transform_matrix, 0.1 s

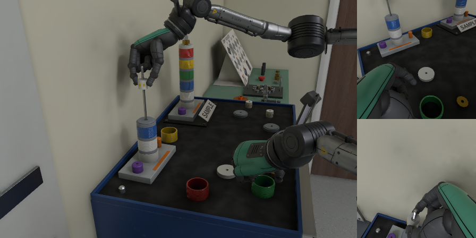R 691 56 235, 3 50 -87, 100 -6 0, 11, tips 15 27 124, 16 60 125, 7 45 62, -10 42 56, -22 42 50. L 404 128 66, -13 -49 -86, -97 25 0, 49, tips 15 -3 125, 15 -90 125, 6 -43 74, -10 -40 66, -22 -39 59. Base. Camera 399 733 461, 26 -87 -41, -96 -28 -3
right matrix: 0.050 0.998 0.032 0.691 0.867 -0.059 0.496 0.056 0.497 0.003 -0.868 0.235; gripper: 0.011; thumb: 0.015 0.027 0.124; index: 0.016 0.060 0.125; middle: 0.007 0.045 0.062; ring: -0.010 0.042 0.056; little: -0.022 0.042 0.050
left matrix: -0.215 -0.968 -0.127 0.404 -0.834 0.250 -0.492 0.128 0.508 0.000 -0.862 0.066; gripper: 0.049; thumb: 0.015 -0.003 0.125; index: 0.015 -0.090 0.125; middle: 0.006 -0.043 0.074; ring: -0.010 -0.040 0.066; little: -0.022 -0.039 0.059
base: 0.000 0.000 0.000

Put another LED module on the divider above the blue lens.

right matrix: 0.050 0.998 0.031 0.691 0.866 -0.059 0.497 0.055 0.498 0.002 -0.867 0.189; gripper: 0.000; thumb: 0.017 0.042 0.120; index: 0.018 0.047 0.121; ring: -0.010 0.042 0.057
left thumb: 0.015 -0.002 0.125; little: -0.021 -0.039 0.059
